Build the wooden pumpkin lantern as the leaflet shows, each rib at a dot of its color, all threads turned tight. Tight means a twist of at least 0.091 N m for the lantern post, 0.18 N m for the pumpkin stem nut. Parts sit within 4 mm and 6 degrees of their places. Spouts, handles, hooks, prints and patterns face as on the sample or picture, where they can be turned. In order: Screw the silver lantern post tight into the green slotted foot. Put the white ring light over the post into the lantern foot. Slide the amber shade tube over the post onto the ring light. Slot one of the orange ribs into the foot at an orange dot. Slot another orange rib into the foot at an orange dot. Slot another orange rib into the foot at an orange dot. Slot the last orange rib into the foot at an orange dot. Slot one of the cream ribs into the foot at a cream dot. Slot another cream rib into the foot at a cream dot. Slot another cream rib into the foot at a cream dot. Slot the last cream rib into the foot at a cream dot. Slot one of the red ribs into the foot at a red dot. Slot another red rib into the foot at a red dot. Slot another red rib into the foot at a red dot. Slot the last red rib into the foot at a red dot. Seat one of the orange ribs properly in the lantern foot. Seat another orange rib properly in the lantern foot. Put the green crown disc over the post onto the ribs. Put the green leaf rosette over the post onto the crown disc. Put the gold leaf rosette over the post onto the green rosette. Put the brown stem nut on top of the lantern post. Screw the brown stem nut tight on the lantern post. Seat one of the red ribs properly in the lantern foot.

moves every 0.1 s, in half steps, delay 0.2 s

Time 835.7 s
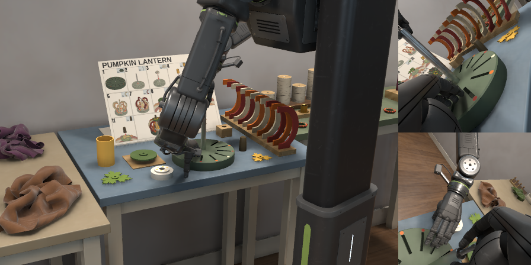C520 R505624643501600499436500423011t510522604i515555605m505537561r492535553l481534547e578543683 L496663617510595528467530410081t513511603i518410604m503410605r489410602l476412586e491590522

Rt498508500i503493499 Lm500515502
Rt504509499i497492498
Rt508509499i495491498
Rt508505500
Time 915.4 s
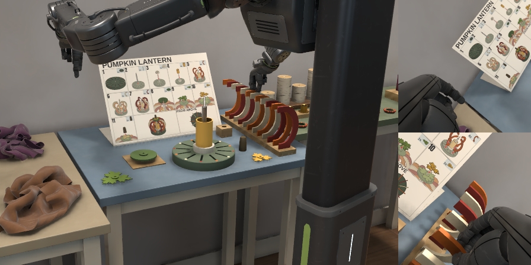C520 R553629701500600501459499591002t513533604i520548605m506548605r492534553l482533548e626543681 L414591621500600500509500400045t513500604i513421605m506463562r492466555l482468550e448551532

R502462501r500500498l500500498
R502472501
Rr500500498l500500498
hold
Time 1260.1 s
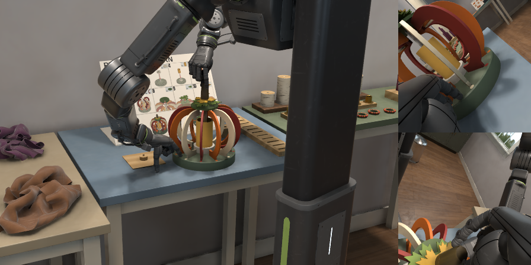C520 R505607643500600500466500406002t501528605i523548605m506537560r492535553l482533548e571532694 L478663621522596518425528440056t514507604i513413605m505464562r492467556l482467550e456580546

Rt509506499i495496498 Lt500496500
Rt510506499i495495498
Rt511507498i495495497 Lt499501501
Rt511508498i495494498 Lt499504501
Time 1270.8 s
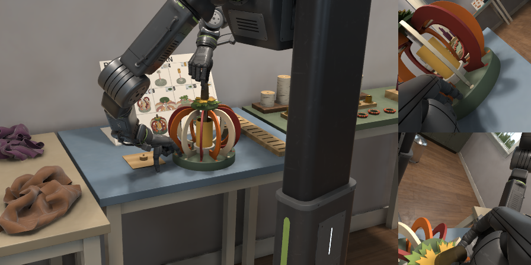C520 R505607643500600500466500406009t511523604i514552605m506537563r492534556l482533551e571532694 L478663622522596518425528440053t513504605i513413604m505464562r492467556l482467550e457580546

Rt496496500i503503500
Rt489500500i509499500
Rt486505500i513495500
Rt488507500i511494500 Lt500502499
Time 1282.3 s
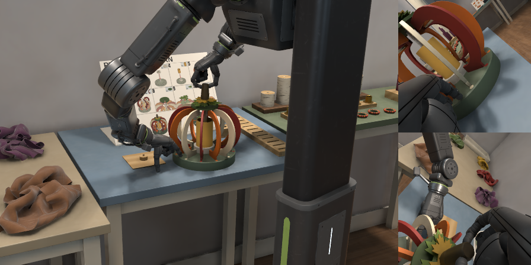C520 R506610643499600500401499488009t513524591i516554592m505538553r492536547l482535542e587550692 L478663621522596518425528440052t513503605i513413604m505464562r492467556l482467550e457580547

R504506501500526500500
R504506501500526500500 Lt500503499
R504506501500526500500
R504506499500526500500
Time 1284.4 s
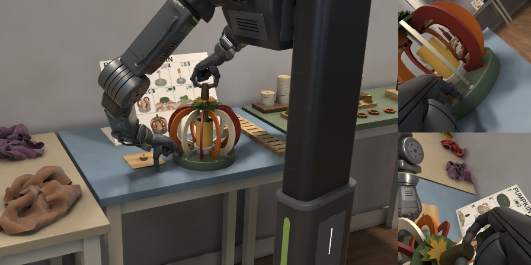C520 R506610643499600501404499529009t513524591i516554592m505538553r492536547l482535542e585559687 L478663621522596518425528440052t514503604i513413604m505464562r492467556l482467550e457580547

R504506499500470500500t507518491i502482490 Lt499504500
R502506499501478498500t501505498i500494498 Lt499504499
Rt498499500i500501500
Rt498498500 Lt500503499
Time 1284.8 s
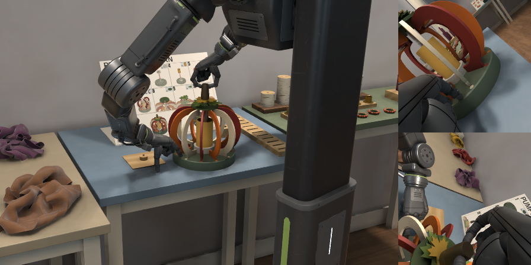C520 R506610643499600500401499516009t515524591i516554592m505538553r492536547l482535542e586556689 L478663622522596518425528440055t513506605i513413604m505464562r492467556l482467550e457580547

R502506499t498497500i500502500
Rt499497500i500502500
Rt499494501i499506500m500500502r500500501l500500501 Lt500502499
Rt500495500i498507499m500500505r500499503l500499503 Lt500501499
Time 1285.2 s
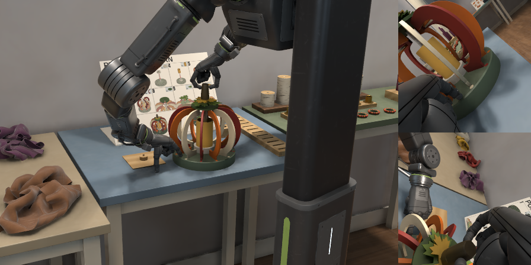C520 R506611643500600500401500512012t513522590i516556592m505538553r492536547l482535542e586556689 L478663621522596518425528440056t513507604i513413604m505464562r492467556l482467550e456580547

Ri499505500m500498506r500498506l501498505 Lt500500499
Rt501499500i499501500m500499506l500499503 Lt500499500
Rt501500500m500500505r500500503l501498503 Lt500497501
Rm500500502r500501503l501499502
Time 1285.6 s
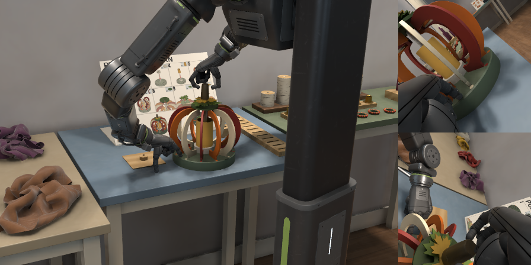C520 R506611643500600500401500512020t513517590i514563592m505536558r492534551l482534546e587556689 L478663621522596518425528440057t512508603i513413604m505464562r492467556l482467550e457580547

Rm500500503r500500502l501499502
Rm500500503
Rm500501503r500500501l500500501 Lt501497501
Rr500500501
Rm500501503 Lt501497500
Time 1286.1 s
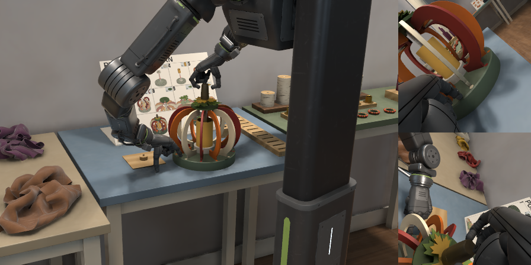C520 R506611643500600500401500512019t513517591i514562592m505536561r492534554l482532549e587556689 L478663621522596518425528440055t512506604i513413604m505464562r492467556l482467550e457580547

R500500500l500500501
R498498499
R496496501 Lt499502500
Lt499504500
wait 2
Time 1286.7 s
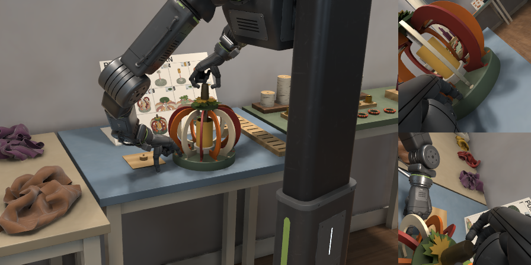C520 R506611643500600500401500512020t514517591i514562592m505537563r492534555l482532550e586555689 L478663621522596518425528440052t513503604i513413604m505464562r492467556l482467550e457580547

Rm500500499 Lt499503499
Lt499503499
Lt500503499
Rm500500499
hold
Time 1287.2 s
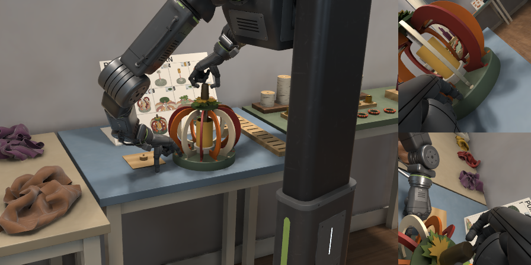C520 R506610643500600500401500512020t514517591i514562592m505537564r492534555l482532550e586555689 L478663621522596518425528440055t513506604i513413604m505464562r492467556l482467550e457580547

Rt500503500i500496500
Rt501509500i501491500 Lt500500499
Rt500506500i500496500
Rt501507498i501494497m500500498r500500499l500501499 Lt500498500
Rt502514493i503487492m500500497r500500497l501500498 Lt500498501
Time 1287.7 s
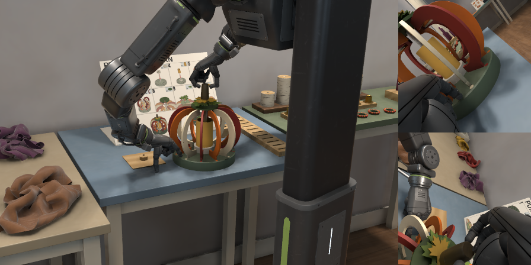C520 R506610643500600500401500512015t514520591i514558592m505537563r492534555l482532550e586555689 L478663621522596518425528440057t512508603i513413604m505464562r492467556l482467550e457580547

Rt503522488i505480487l501500498 Lt500499502
Rt503523488m500500497l501500498
Rt503524486i504479487r500500498l501500498 Lt500500501
Ri505478486m500500497r500500498
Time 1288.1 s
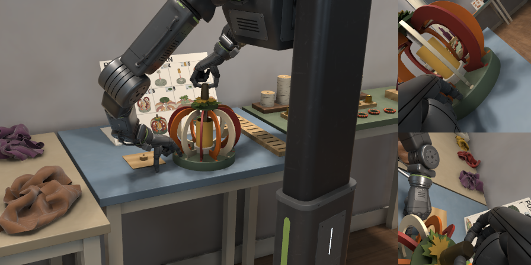C520 R506610643500600500401500512009t514524590i515555591m505537560r492534553l483533548e586555689 L478663622522596518425528440055t512506604i513413604m505464562r492467556l482467550e457580547

Rr500500498l500500498
Rm500500497r500500498l500500498 Lt500501500
hold
Rm500500498r500500498l500501498
Rt503523484m500500498r500501498
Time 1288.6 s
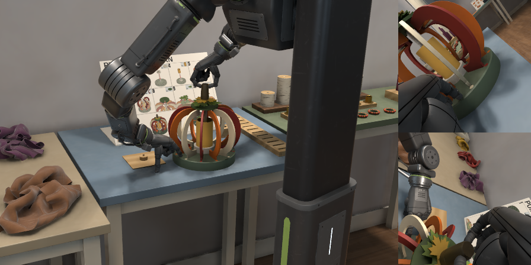C520 R506610643500600500401500512008t514525591i515555591m505537556r492534550l483533546e586555689 L478663621522596518425528440055t512506605i513413604m505464562r492467556l482467550e457580547

hold
R500502500499498502500
R500502500499492502500
R500504500500486500500m500501499r499501499l500501499
R500506500500480500500 Lt501501500
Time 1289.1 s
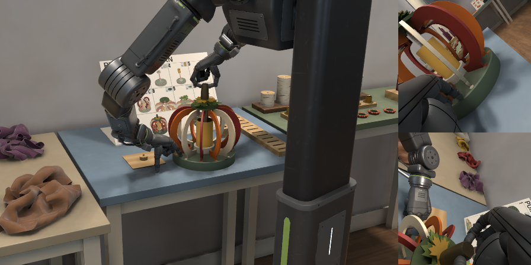C520 R506610643500600500401500512008t514525591i515555591m505537553r492535548l482534544e586555689 L478663621522596518425528440056t512507604i513413604m505464562r492467556l482467550e457580547

R500508500500478500500
R498508499500478500500
R498508499500478500500
R499508498500476500500
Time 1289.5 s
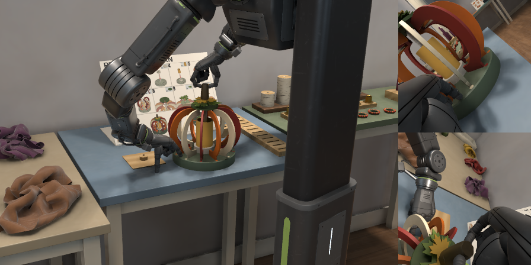C520 R506610644499600500400499502009t516525590i515555591m505538553r491535547l482535543e587553690 L478663622522596518425528440056t513507604i513413604m505464562r492467556l482467550e457580547

R499508498500476500500e495478509 Lt500499500
R499508498499476498500
R499508498499478498500
R499508498500482500500
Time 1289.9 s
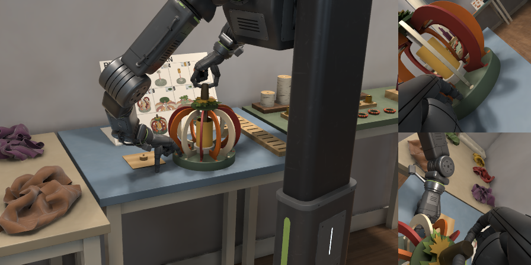C520 R506610644499600500401499490009t516525590i515555591m505538553r491535547l482535543e587551691 L478663622522596518425528440056t513507604i513413604m505464562r492467556l482467550e457580547

hold
R499508498500494500500 Lt499500500
hold
hold
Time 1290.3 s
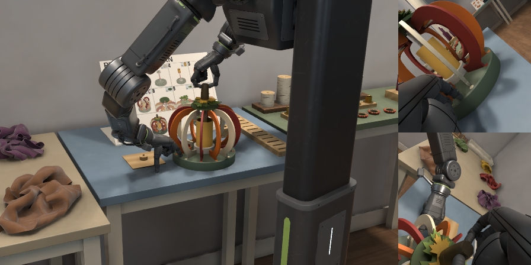C520 R506610644499600500402499482009t516525590i515555591m505538553r491535547l482535543e586548692 L478663622522596518425528440056t513507604i513413604m505464562r492467556l482467550e457580547

hold
L494496492
L487478486
L469458472493498502500
Rt500523486i505478485r500501499 L453442461492496498500e458450459
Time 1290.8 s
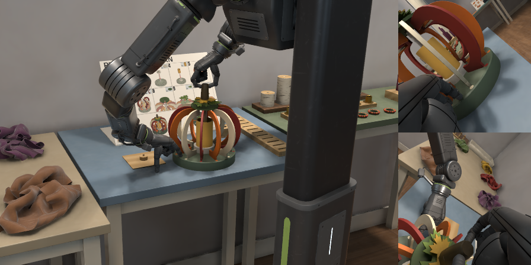C520 R506610644499600500402499481009t516525590i515555591m505538553r491535547l482535543e586547692 L478663621522596518425528440056t512507604i513414605m505464562r492467556l482467550e456580546

L460424472487490488500i500495499e454446464
L480410490481486478500i499488498e457448477
L502400507475480470500i499488498e462452487
L513392518472478467500e466452494
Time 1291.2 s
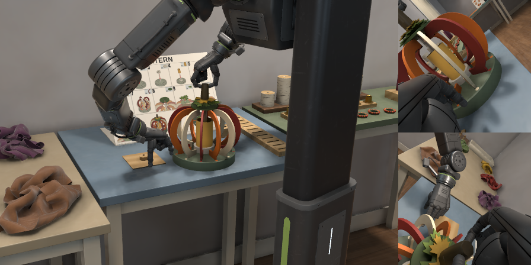C520 R506610644499600500402499481009t516525590i515555591m505538553r491536547l482535543e586547692 L473655617522596515427526437049t512507604i514427607m505464562r492467556l482467550e451573541

L519390520471476464500e470454497
L519390522471476464500
L519390522471476464500
L521390523471476464500t501500500
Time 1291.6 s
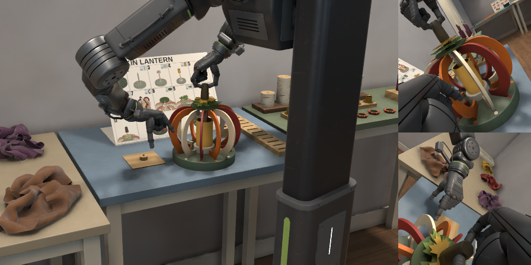C520 R506610644499600500402499481009t516525590i515554591m505538553r491536547l482535543e586547692 L474639619536593505439527426055t512507604i513415605m505464562r492467556l482467550e445566539

L522396523471476464500
L524406526471476463500
L530436532474476461500
L539468538476476460500
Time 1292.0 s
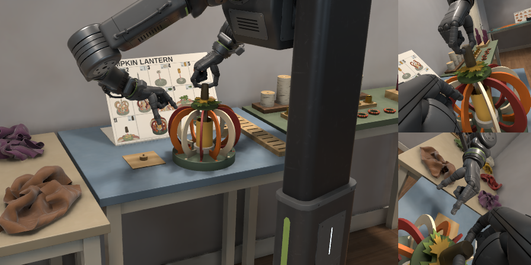C520 R506610644499600500402499481009t516525590i515554591m505538553r491536547l482535543e586547692 L478622622553585496454525414055t513507604i513415605m505464562r492467556l482467550e441559539

L546504542480476461500e513534535
L548528541483478464500e522546538
L549542533489482472500e526548533
Rt499523486 L544544519
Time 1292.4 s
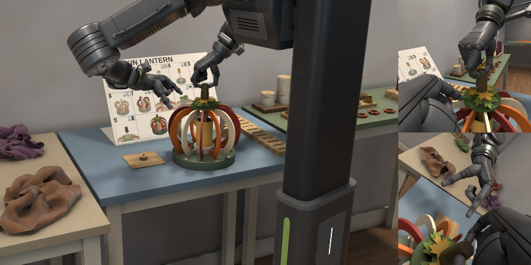C520 R506610644499600500402499481009t516525590i515554591m505538553r491536547l482535543e586547692 L484614628570571494471520407055t513507604i513415605m505464562r492467556l482467550e441560542

L533534508496494491500
hold
hold
hold
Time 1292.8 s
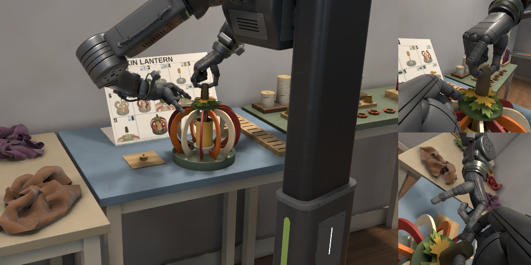C520 R506610644499600500402499481009t516525590i515555591m505538553r491536547l482535543e586547692 L491620632578562496480519404055t513507604i513415605m505464562r492467556l482467550e445567546

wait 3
L498500499
L496502499
hold
hold
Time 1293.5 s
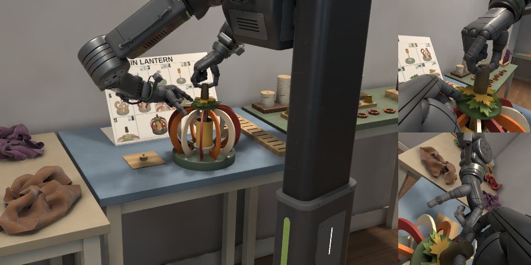C520 R506610644499600500402499481009t516525590i515555591m505538553r491536547l482535543e586547692 L492621632579561496481518404055t513507604i513415605m505464562r492467556l482467550e445568546

hold
L502500492502500499500
L505500489505500497500
L506504487
L505508491505500497500
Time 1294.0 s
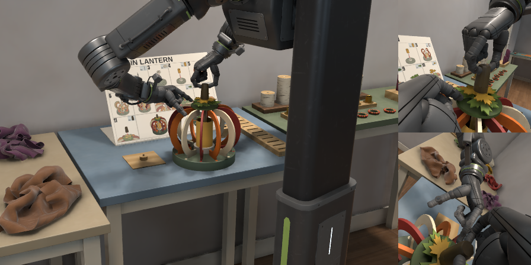C520 R506610644499600500402499481009t516525590i515555591m505538553r491536547l482535543e586547692 L492621632579561496481519404055t513507604i513415605m505464562r492467556l482467550e446568546

hold
hold
L501502498
hold
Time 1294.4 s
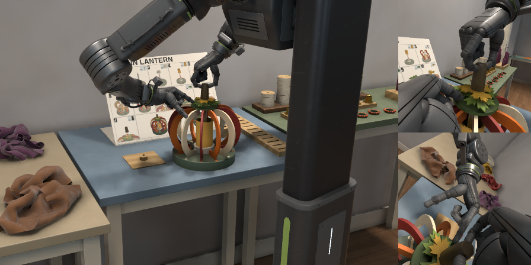C520 R506610644499600500402499481009t516525590i515555591m505538553r491536547l482535543e586547692 L493622631580560498481521404055t513507604i513415605m505464562r492467556l482467550e447569544

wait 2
Rt498523486i505478484 L501504498
L501506498
L501506498
R500508500 L499506498
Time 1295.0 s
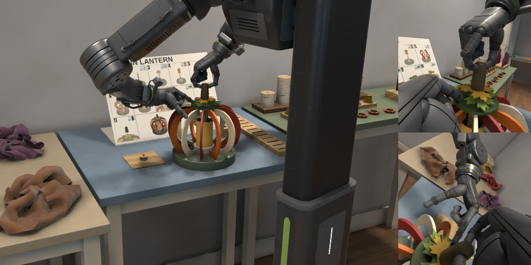C520 R506610644499600500402499481009t515525590i515555591m505538553r491536547l482535543e586547692 L493622631580560498481521404055t513507604i513415605m505464562r492467556l482467550e447569544

L498506499
L500508500
L500508500i500498499
hold
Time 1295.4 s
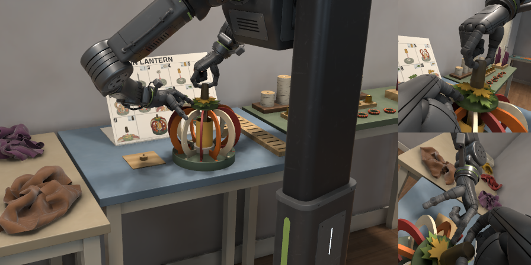C520 R506610643499600500402499481009t512525590i515555591m505538553r491536547l482535543e586547692 L493623630580560498481521404055t513507604i513416605m505464562r492467556l482467550e447570545

L500504500i499498499
hold
hold
L502504501i498497499
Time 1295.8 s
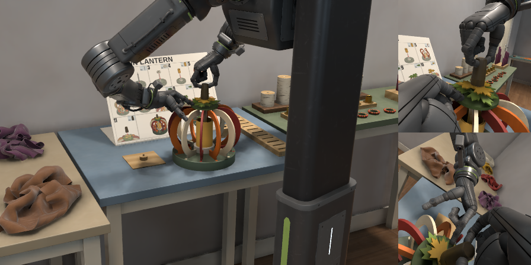C520 R506610643499600500402499481009t512525590i515555591m505538553r491536547l482535543e586547692 L493624631580560498481522404055t513507604i514416605m505464562r492467556l482467550e448570545

L502506501
hold
Li497497499
L502504501
Rt503523486 Li496498499
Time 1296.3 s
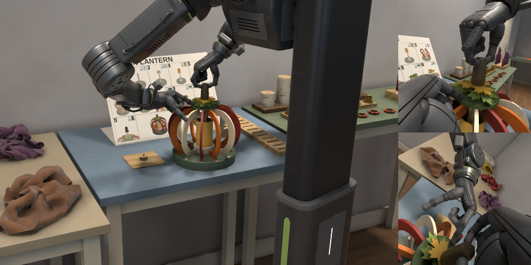C520 R506610643499600500402499481009t512525590i515555591m505538553r491536547l482535543e586547692 L493624630580560498481522404055t513507604i514415605m505464562r492467556l482467550e448571545

hold
hold
R499508502501494498500 Li495498498
R499508502501488498500
R499508502500482500500
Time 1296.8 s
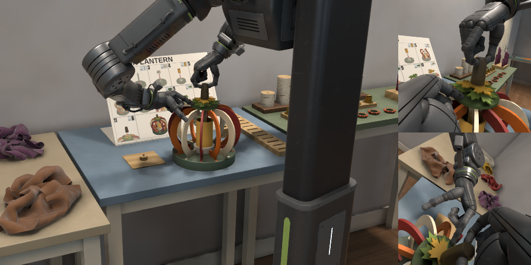C520 R506610643499600500402499481009t512525590i515555591m505538553r491536547l482535543e586547692 L493624630580560498481522404055t513507604i514414605m505464562r492467556l482467550e448571545

R500508500500480500500
R500508500500480500500 Li495498498
R500508500500478500500
R500508500500478500500
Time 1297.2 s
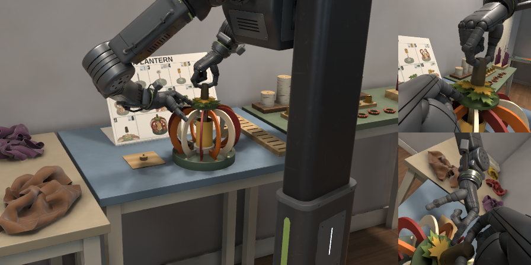C520 R506610643499600500404499473009t513525590i515555591m505538553r491536547l482535543e586545693 L493624631580560498481523404055t513507604i513415605m505464562r492467556l482467550e448571545

R500508500500478500500
R501508498501478498500
R501508498501480498500
R501508498500484500500 Li494496497
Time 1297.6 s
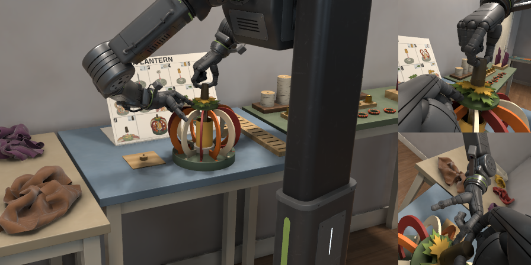C520 R505610644499600500407499462009t515525590i515555591m505538553r491536547l482535543e584542694 L493624631580560498481523404055t513507604i513416605m505464562r492467556l482467550e448571545

hold
Li494495497
hold
hold
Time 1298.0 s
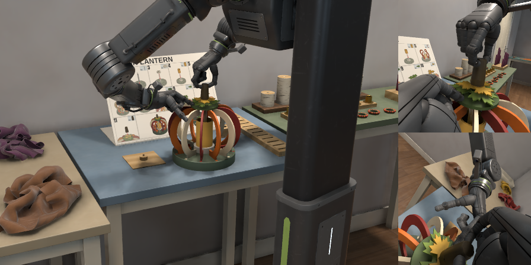C520 R505610644500600500410500456009t516524590i515554591m505538553r491536547l482535543e583540695 L493624631580560498481523404054t513507604i513416606m505464562r492467556l482467550e448571545

R501508498498492499500 Li494494496
R501508498498486499500
R501508498500480500500
R501508498500478500500 Li494493496
R501508498500476500500 Li493492495
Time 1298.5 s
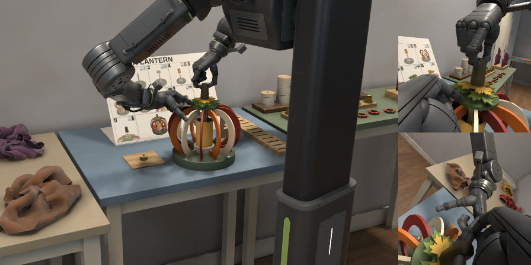C520 R505610644500600500412499453009t516524590i515554591m505538553r491536547l482535543e582538695 L493624631580560498481523405054t513507604i513416606m505464562r492467556l482467550e448571545

R501508498501476498500 Li493492495
R501508498501476498500 Li493491495
R501508498500476500500e466466501 Li493491495
R501508498500476500500e469470499
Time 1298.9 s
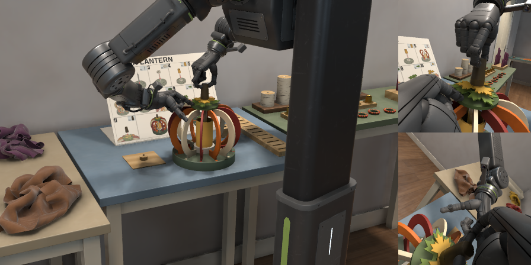C520 R505610644500600500418500443009t516524590i515554591m505538553r491536547l482535543e579534695 L493624630580560498481523405055t513507604i513416605m505464562r492467556l482467550e448571545

R501508498500476500500e468474497 Li493491494
R501508498500478500500e476484497
R501508498500478500500e484496497
Re490504497 Li494492495
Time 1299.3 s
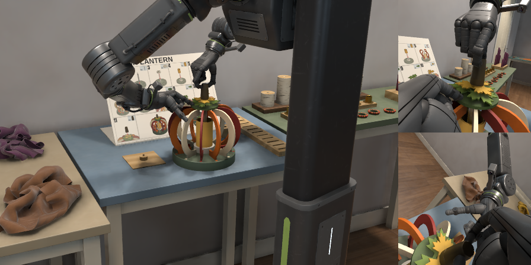C520 R505610644500600500425500434009t516524590i515554591m505538553r491536547l482535543e575529695 L493624630580560498481523405056t513507604i512414605m505464562r492467556l482467550e448571545

hold
hold
Li495493495
hold
